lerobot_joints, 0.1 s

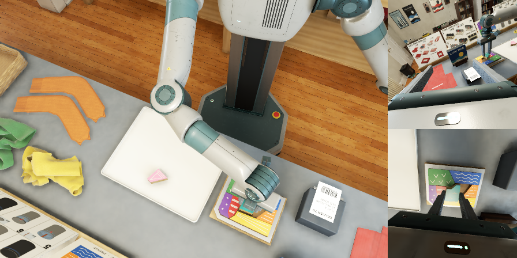R joints 75 -3 -81 64 -108 92 -102, 657 108 81, 0 0 -100, 23 97 0, 43. L joints -1 37 59 135 86 -89 158, 453 484 341, 88 -35 -33, -42 -89 -19, 128. Torso joints 795. Base. Camera 905 39 1115, -40 -16 -90, -27 96 -4
{"right_j1.pos": 74.6, "right_j2.pos": -2.8, "right_j3.pos": -80.8, "right_j4.pos": 63.6, "right_j5.pos": -108.2, "right_j6.pos": 91.8, "right_j7.pos": -101.7, "right_grip.pos": 33, "left_j1.pos": -1.1, "left_j2.pos": 37.5, "left_j3.pos": 58.8, "left_j4.pos": 134.9, "left_j5.pos": 85.9, "left_j6.pos": -89.0, "left_j7.pos": 157.5, "left_grip.pos": 100, "t1.pos": 794.7, "forward.pos": 0.0, "left.pos": 0.0, "turn_left.pos": 0.0}

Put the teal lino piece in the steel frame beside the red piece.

{"right_j1.pos": 74.4, "right_j2.pos": -2.8, "right_j3.pos": -80.9, "right_j4.pos": 63.5, "right_j5.pos": -108.5, "right_j6.pos": 91.3, "right_j7.pos": -101.7, "right_grip.pos": 28, "left_j1.pos": -1.1, "left_j2.pos": 37.4, "left_j3.pos": 58.8, "left_j4.pos": 134.8, "left_j5.pos": 85.9, "left_j6.pos": -89.0, "left_j7.pos": 157.4, "left_grip.pos": 100, "t1.pos": 794.8, "forward.pos": 0.0, "left.pos": 0.0, "turn_left.pos": 0.0}
